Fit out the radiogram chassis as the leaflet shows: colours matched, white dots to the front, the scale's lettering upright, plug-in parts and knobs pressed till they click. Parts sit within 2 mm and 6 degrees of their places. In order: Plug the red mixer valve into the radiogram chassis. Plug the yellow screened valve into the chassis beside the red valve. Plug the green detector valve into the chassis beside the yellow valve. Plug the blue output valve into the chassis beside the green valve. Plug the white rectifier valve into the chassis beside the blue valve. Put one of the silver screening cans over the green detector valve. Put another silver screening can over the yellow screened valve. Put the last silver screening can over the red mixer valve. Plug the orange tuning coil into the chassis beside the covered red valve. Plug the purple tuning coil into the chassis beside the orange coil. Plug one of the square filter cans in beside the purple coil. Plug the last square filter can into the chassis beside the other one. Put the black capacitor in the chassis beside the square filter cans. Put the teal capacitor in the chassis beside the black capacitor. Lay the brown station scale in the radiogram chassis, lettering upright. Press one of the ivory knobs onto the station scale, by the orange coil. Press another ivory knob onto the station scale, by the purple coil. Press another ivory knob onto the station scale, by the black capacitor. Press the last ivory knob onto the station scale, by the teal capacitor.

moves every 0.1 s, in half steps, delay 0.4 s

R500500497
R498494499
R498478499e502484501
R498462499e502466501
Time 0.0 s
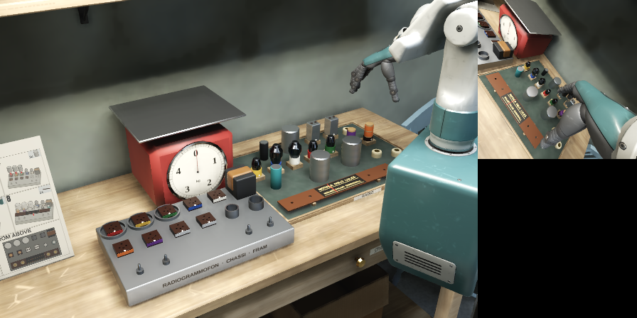C529 R587619555499600500421500561096t515488623i521606624m504606625r487607622l472604602e678574501

R498450496e500454500
R498452496e500458500
R500460497e502462501
R498476499e502472501
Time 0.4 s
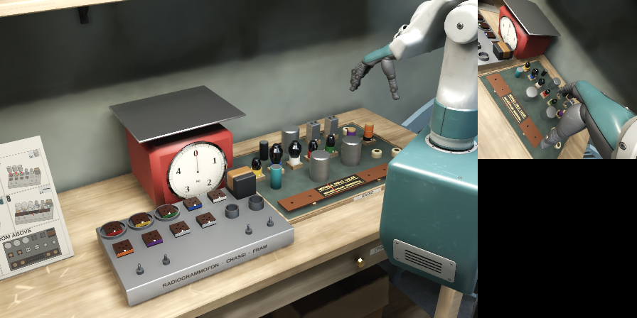C529 R587616556499600500421500561096t515488623i521606624m504606625r487607622l472604602e678573501

hold
hold
hold
hold
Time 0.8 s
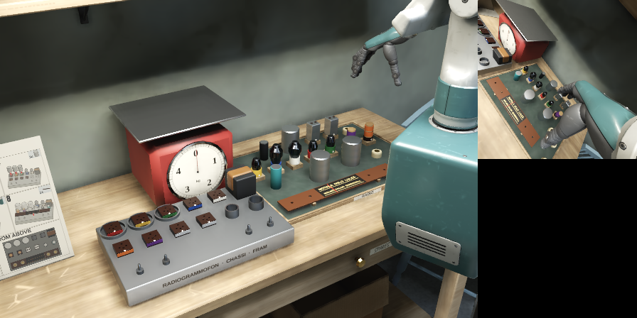C529 R587608555499600500421500561096t515488623i521606624m504606625r487607622l472604602e678564501

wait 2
Ri501500500r500489501l500498501
Ri502500500m501500500r500458494l502476507
Ri502500500m502500500r502437467l506446496
Rm502500500r503449447l507439468
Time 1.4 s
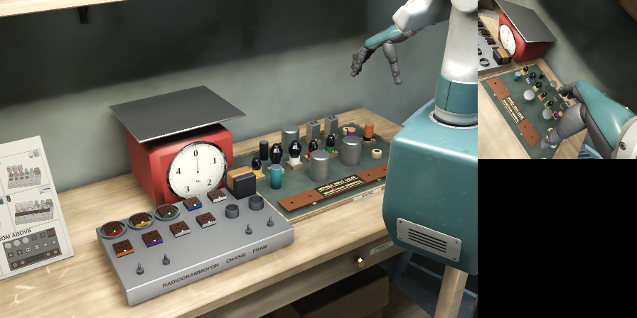C529 R587607555499600500421500561096t515488623i521606624m504606625r487607622l472604602e678562501

Rr502476456l505461455
Rl501489465
Rr500500496l500501484
Rr500500498l500501494
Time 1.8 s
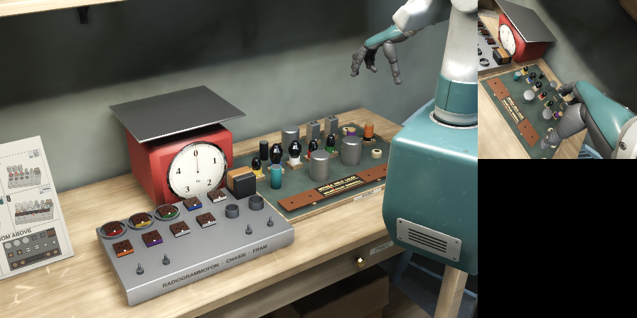C529 R587607556499600500421500561096t515488623i523605624m505606625r488550603l476563606e678562501

Rr500501496l501500497 B499505502
B497516508
Rr500500498 B494532516
Rr500500499 B491546523
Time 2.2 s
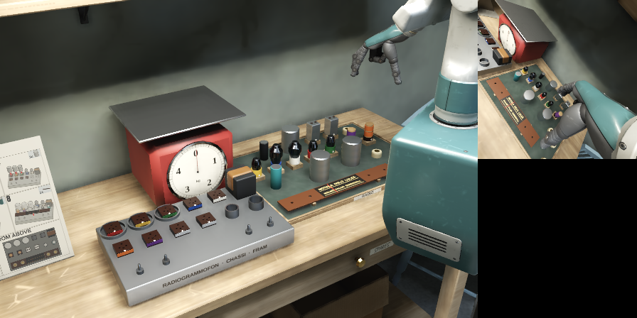C529 R587607556499600500421500561096t515488623i523606624m506606625r490539570l478539562e678562501

B488556528
B487559529
B488557528
B490548524
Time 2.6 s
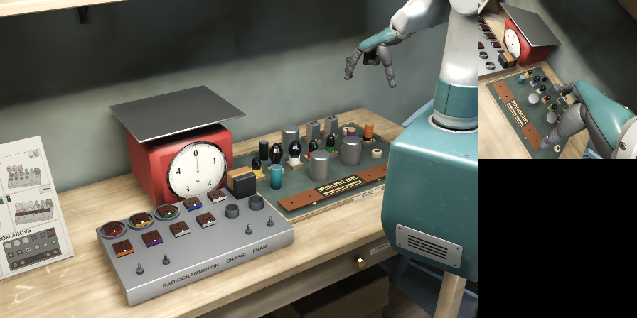C529 R580608549499600499419500559096t515488623i523606624m506606625r490540567l479539560e673562497

B492536518
B496520511
hold
hold
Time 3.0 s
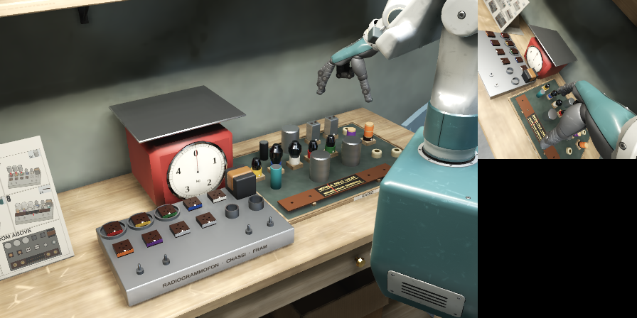C529 R559607524500600500415500552096t515488623i523606624m506606625r490540566l479539560e658562482

hold
hold
hold
hold
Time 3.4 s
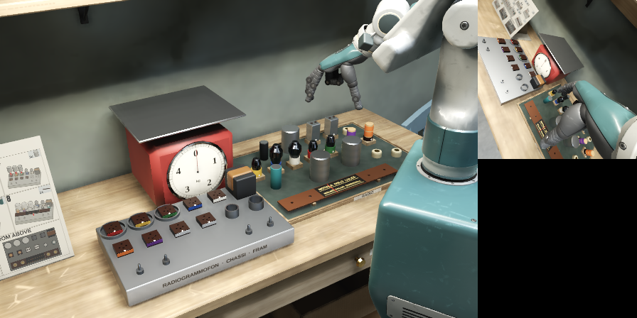C529 R553607516499600500413500550096t515488623i523606624m506606625r490540566l479539560e651563475

hold
hold
R499500499 E498500
E481496
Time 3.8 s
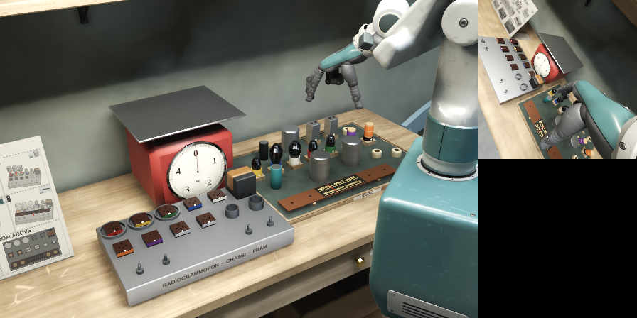C529 R553607517499600500413500550096t515488623i523606624m506606625r490540566l479539560e651562475

E452490
E421484
E402480
E405481
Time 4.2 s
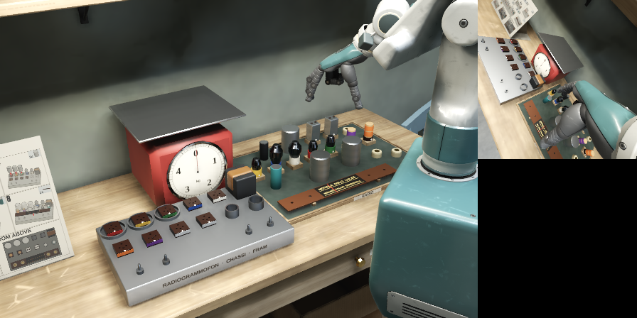C529 R553607517499600499413500550096t515488623i523606624m506606625r490540566l479539560e651562475

E430486
hold
hold
hold
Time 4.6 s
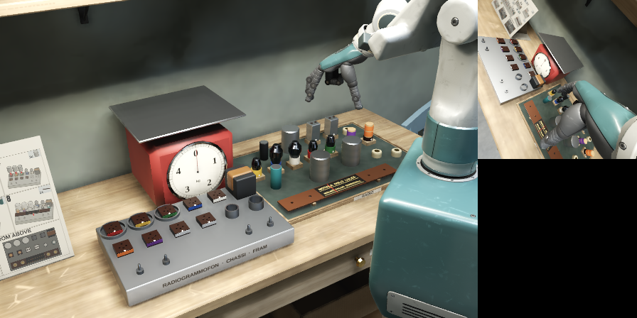C529 R553607517499600500413500550096t515488623i523606624m506606625r490540566l479539560e651562475

hold
hold
hold
hold
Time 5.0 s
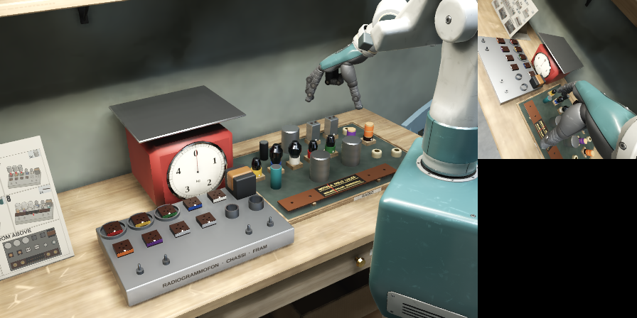C529 R553607517499600500413500550096t515488623i523606624m506606625r490540566l479539560e651562475

R499500504
R499500523501504502500
R500504554500508506500e501530525
R502514589499514510500e497550543
R505530619498518512500e491564556
R510548639499522510500e481568561
R511570648500524506500e471576566
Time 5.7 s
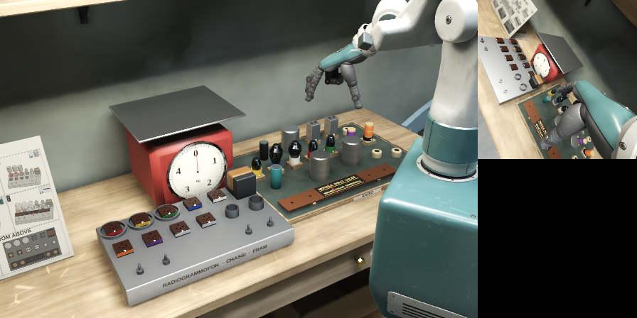C529 R553607519499600500414499551096t515488623i523606624m506606625r490540566l479539560e651563476

R512590646502524501500e462580568
R511602633502524494500e455574564
R511606614501520490500e451566556
R509600593502516488500e449556549
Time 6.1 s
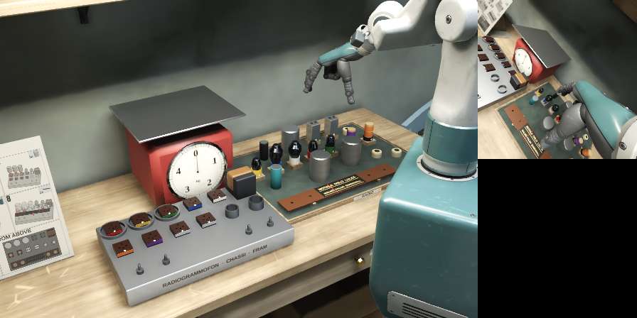C529 R554613541491600499421494560096t515488623i523606624m506606625r490540566l479539560e649574486

R508584569504512489500e460546536
R505560544503510490500
R504530522
R503510505503502497500
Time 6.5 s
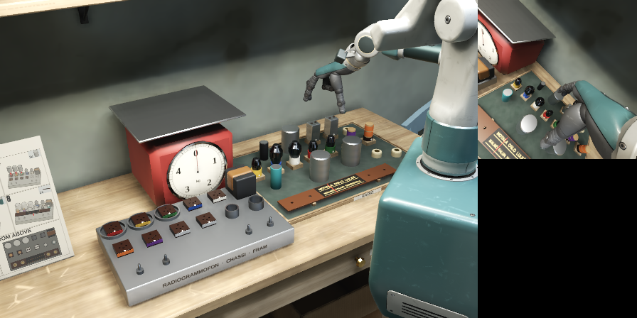C529 R557633569493600498431496572096t515488623i523606624m506606625r490540566l479539560e640589499

hold
hold
R501498498
R498504501t500504501i500493501m500496500
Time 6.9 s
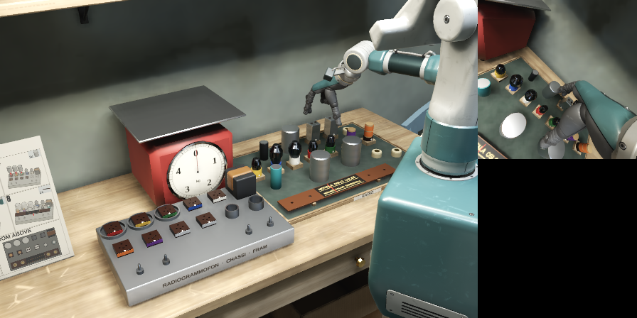C529 R558646580499600499436500577096t515488623i523606624m506606625r490540566l479539560e634596504

R492522512t500509501i500487501m500491500
R486542525500502500500t500511501i501486501m500488500
R481562536t500513500i501488500m500488500
R478568537t500512500i500489500m500488500
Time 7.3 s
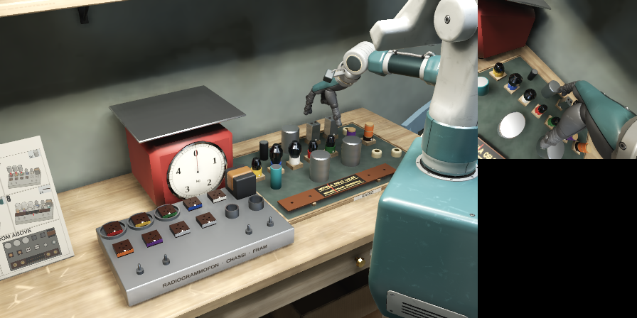C529 R558647580500600500436500577096t515488623i523606624m506606625r490540566l479539560e634596504

R484560526t500513500i500489500m500488500
R492540512t500514500i500489500m500488500
R499518502i500495500m500489500
Rt500503500i500496500m500495500
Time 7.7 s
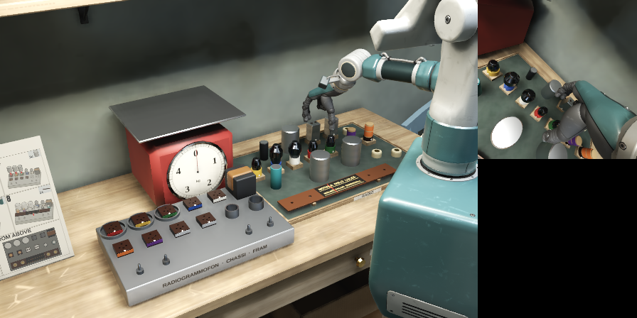C529 R556654585500600500437500577077t515500624i524590626m506594625r490540566l479539560e628600507

Rt500502500m500496500
Rt500504499i500496499m500498499l500500499
Rt500499500i500499500m500499500
Rt500503500i500498500m500498500
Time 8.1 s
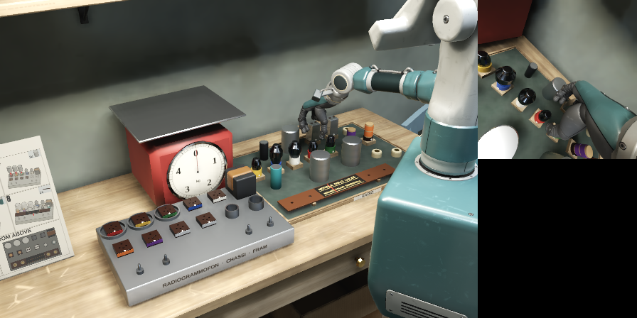C529 R553664590500600500437500577048t515516624i524577626m506579625r490540566l479539560e624604510

R502496494t500500501i500501500m500500501
Rt500501500i500501500
R502496494
hold
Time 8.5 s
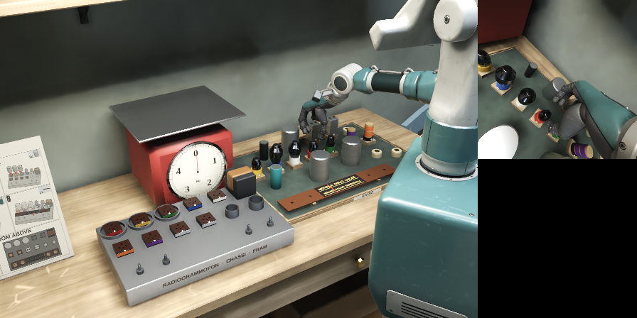C529 R553664590500600500437500577042t515518624i524574625m506576625r490540566l479539559e624604510

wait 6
R499502496
R499518496
R497538497
R499548498
R499546498t500502500i500497500m500496499
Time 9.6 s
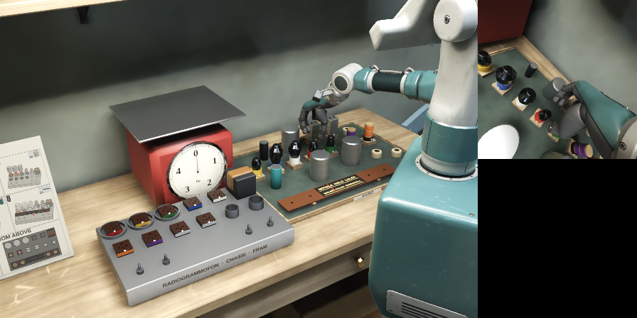C529 R553664589500600500437500577042t515519624i524575625m506575626r490540566l479539559e624603510

R501536496t500505500i500495500m500494499
R501526496i500495500
R501514496t500504500i500495500m500495500
Rt500504500i500495500m500496500
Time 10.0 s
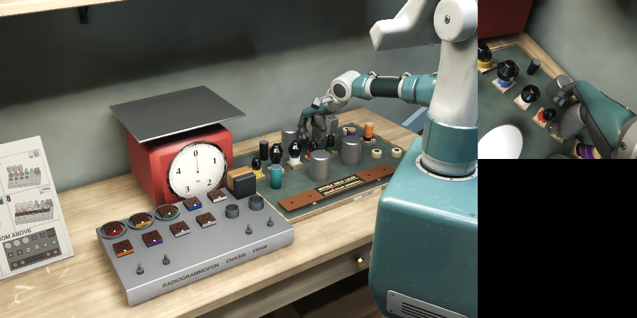C529 R553670590500600500437500577042t515519624i524575625m506575626r490540566l479539559e622605510

Ri500495500m500496500
Rt500504500i500495500m500496500
Rt500499500i500495500m500496500
Ri500495500m500496500
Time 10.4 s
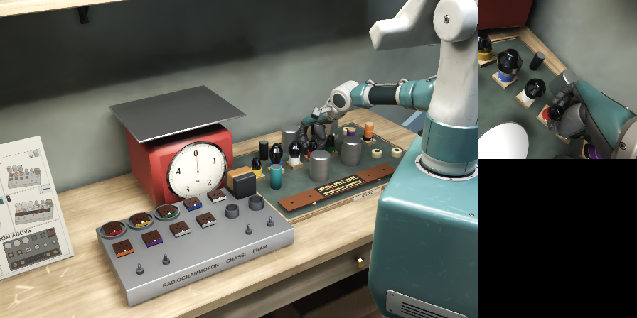C529 R553676590500600500437500578031t515523624i524570625m506569625r490540566l479539559e621607510

R501498496i500500499m500495500
Ri500501500
Rt500502500i500499500m501500500
Rt500509498i499495499m500498498r500501499
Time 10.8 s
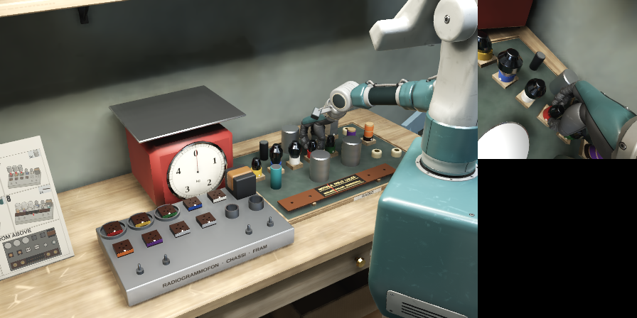C529 R553676590500600500437500578024t515525625i524564626m506564625r490540566l479539559e621607511

R501496496t501515497i499492498m500495497r500500497l500500498
R501480496t501516496i499492497m499493497l501500497
R499456496t501512497i499493498m500494498r500500497
R499426498r500500497l501501497
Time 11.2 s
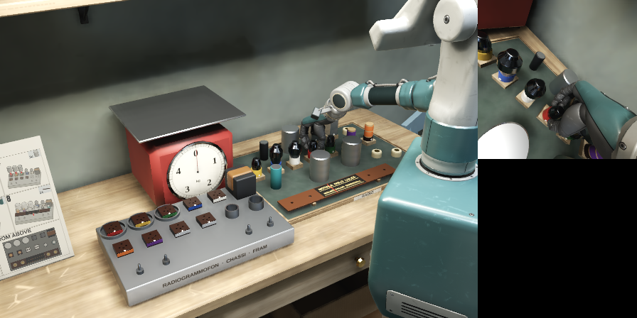C529 R553676590500600500437500578025t515523625i524563626m506562626r490540566l479539559e621607510

R498406493r500500497
R493398475r500500497l500501498
R487406448r500501497l500500498
R477438418
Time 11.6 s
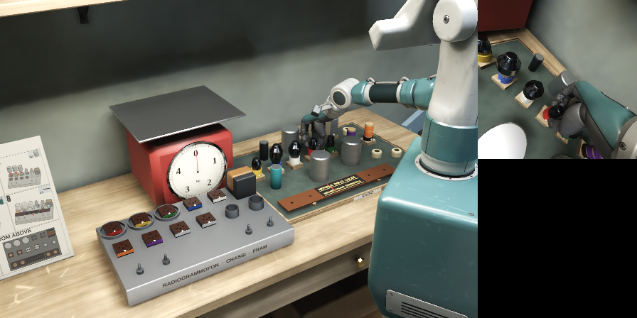C529 R553673590500600500437500578021t515525624i524562625m506562625r490540563l479539557e622606510

R473470396t501513497m499493497r500501498l500501498
R469494384t501515497i498492498m499492497r500501498
R469500382498500501500t502517496i498491497m499491496
R465506381r500501499l500501499e521492487
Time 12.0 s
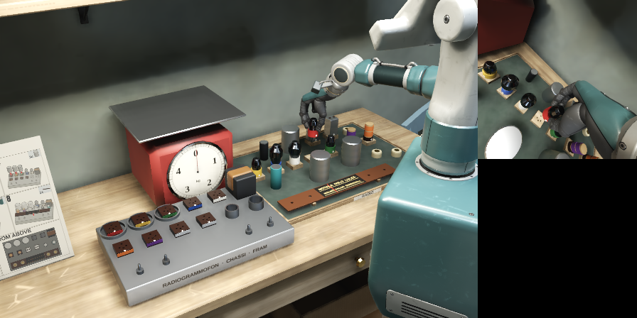C529 R552654585500600500437500578022t515525624i524562625m506562625r490540559l479540554e627601508

R463506382
R455504388r499501499
R447504392
R435506398
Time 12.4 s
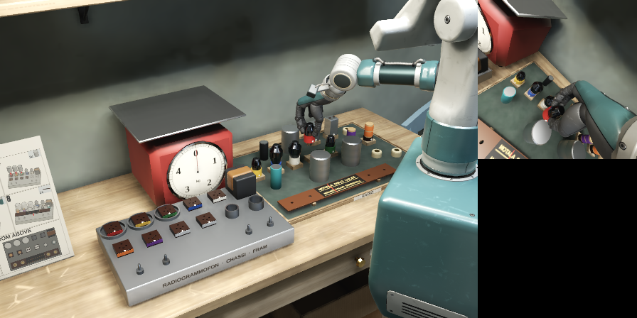C529 R546651563500600501437500578021t515525624i524562625m506562625r490541557l478541552e634595504

R424506406
R414506417
R408504426499500502500
R400504436
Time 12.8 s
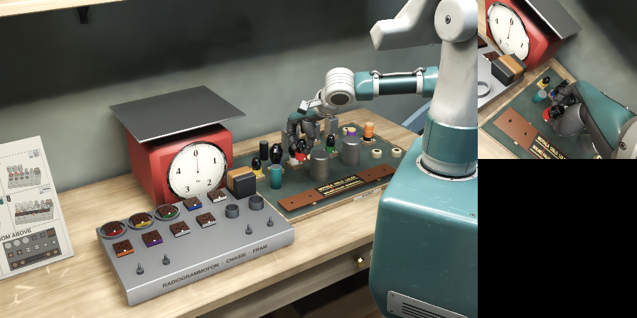C529 R537652541500600500437500578021t515525624i524561625m505562625r490542556l478542551e634596504

R396504443t501511497i499494498m501494497r500501499
R392504448
R391502452e378540511
R391504452t501512498
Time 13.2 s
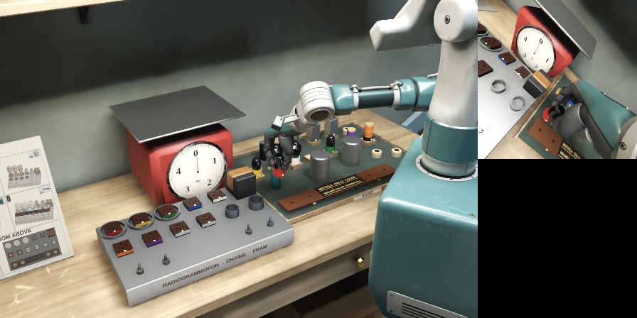C529 R520653524500600500437500578021t515525624i524561625m505562625r489542556l478542551e619606511

R391502454
R391504452t501513497
R393504453t501512498
R393504453t501513497
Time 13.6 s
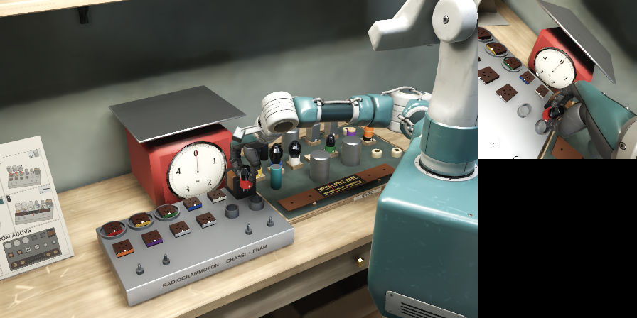C529 R498655514500600499437501578022t515525624i524561625m507562625r490543556l478542551e594617516

R393504455t501515496i499493498m499492497
R391504454t502516496e396504456
R391504454t502517496i499492498e398496450
R393504455m500491496e402490445
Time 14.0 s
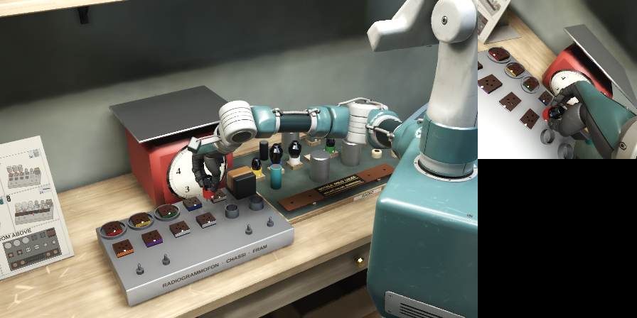C529 R476656505501600499437501578022t515525624i524561625m507562625r490543556l478542551e569623512

R393504455
R393502455503500503500
R396502456
R415502463
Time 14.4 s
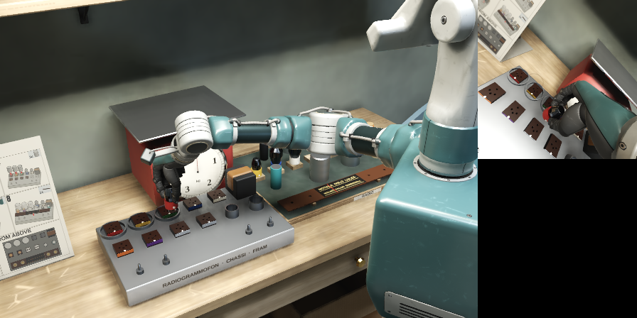C529 R453657496501600499437501578021t515526624i524562625m506562625r490543556l478542551e547624503

R439502473
R469500486
hold
Rt502511498i498494498m499493497
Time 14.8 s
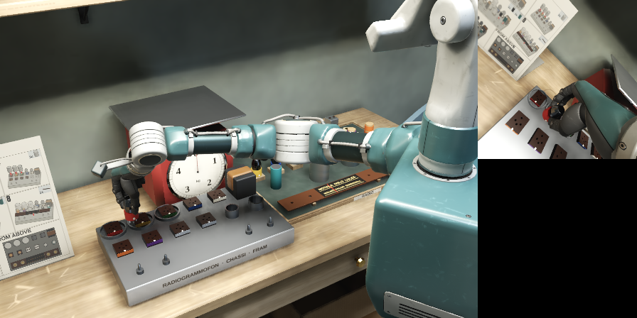C529 R432658487501600500437501578021t515526624i525561626m507562625r490543556l478542551e528621489

hold
hold
hold
B503499499
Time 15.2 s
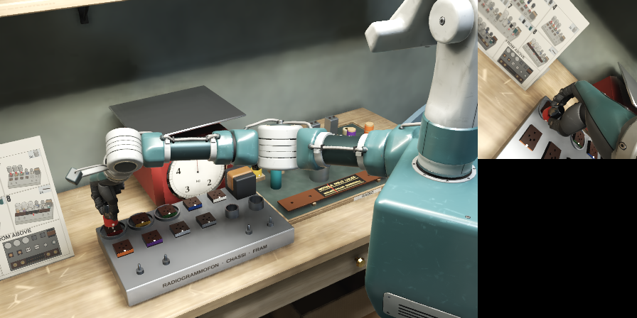C529 R423658483500600500437500578021t515526624i525561626m507562625r490543556l478542551e521619481

B511496497
B521493495
B526491494
B521493495
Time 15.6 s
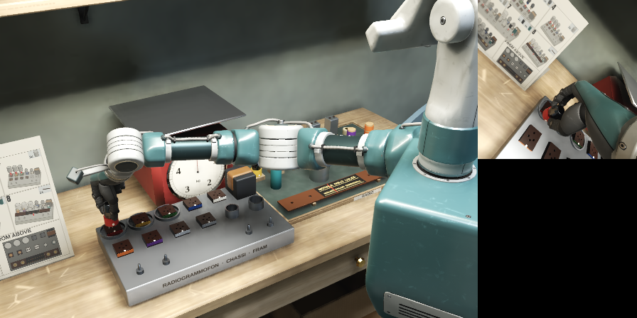C529 R423658484500600500437500578022t516525625i524561626m506561625r490543556l478542551e521620482

B510496498
hold
hold
hold
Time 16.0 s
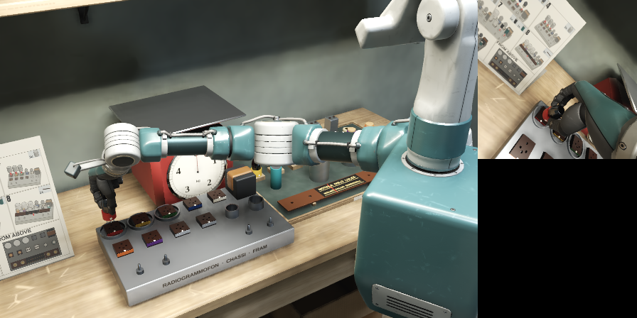C529 R420659491500600500438500579022t516525625i524561626m506561625r490543556l478542551e517620487

hold
Rt500512497
hold
hold
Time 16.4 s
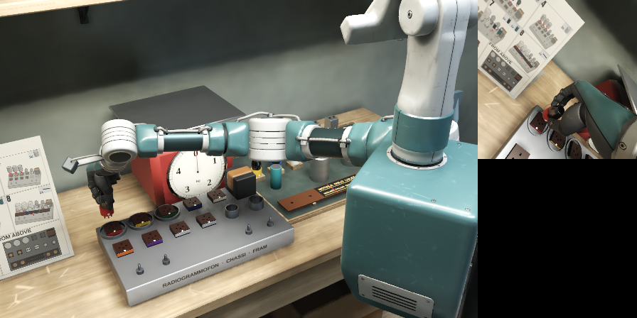C529 R419658493500600500438500579022t516525625i524561626m506561625r490543556l478542551e516620490

hold
hold
R503500497
R509506490
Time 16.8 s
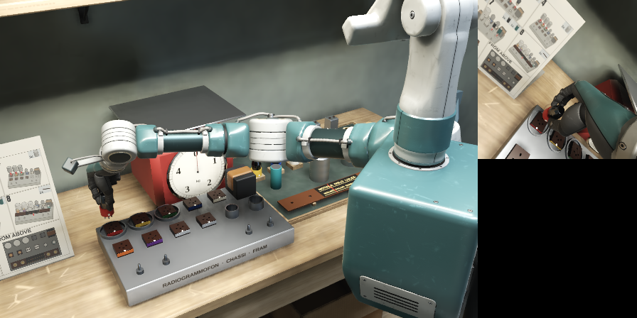C529 R418659494500600500438500579022t515525624i524561626m506561625r490543556l478542551e516620490

R515514485500498500500
R512520487
R507520492
R502512494
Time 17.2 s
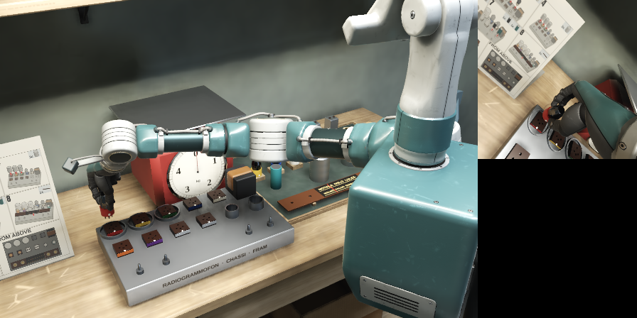C529 R419659493500600500438500579022t515525624i524561625m506561625r490543556l478542551e516620490

hold
hold
R503500497
hold
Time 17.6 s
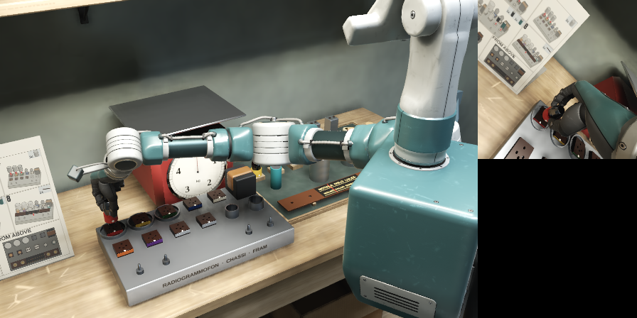C529 R420663492500600500438500578022t515525624i524561625m506561625r490543556l478542551e518622491

hold
R501498498
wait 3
R501506498
R499516498
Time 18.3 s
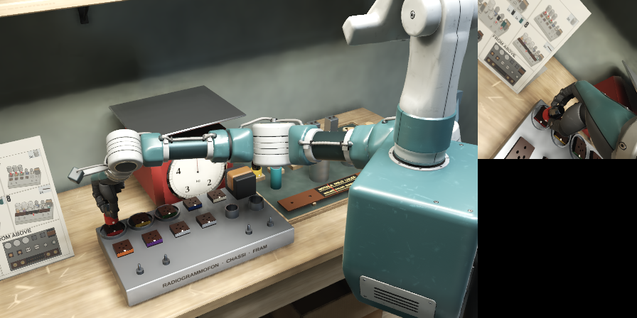C529 R421663492500600500438500578022t515525624i524561625m506561625r490543556l478542551e518623491

R499522498
R501518498
R503514497t501513497
Rt501515496i499493498m500493497
Rt501516496m500492497
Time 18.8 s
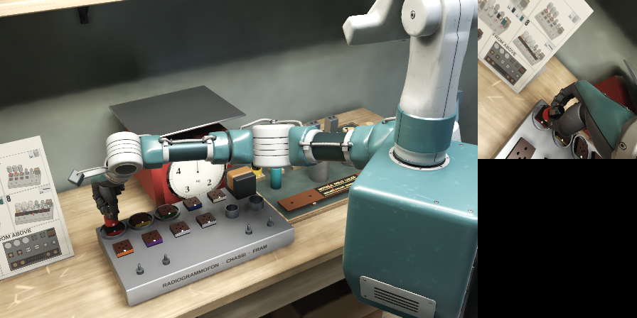C529 R420665492500600500438500578022t515525624i524561625m506561625r490543556l478542551e518624491

Rt501517496i499492498
R501508496t502520495i498490497m500490496
R501512496t502524493i498488496m500488495
R503520497t502524492m500488494
